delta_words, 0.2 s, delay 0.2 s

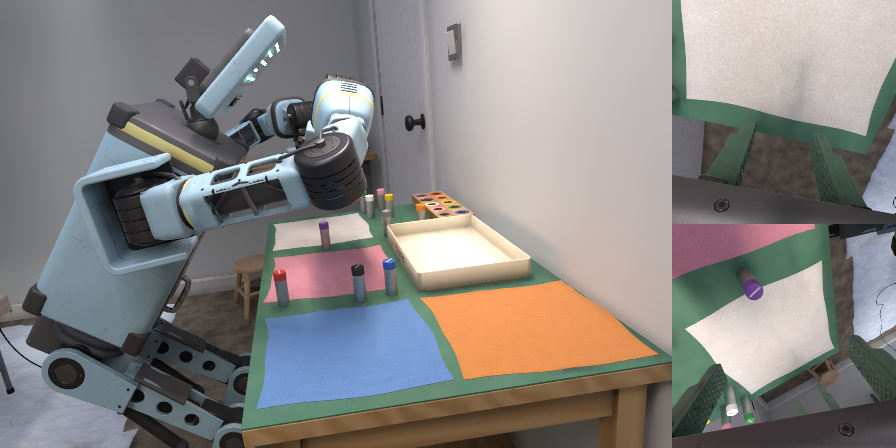R -54 202 1129, -29 88 39, -95 -31 -2, 110. L -100 281 1379, 0 100 0, -100 0 -10, 49. Base. Camera 1178, -3 27 96, 99 11 0

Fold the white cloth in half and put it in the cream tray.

R left 22 down 23 away 33 tipnear 10 ccw 5 tipright 9 L down 1 B500500500
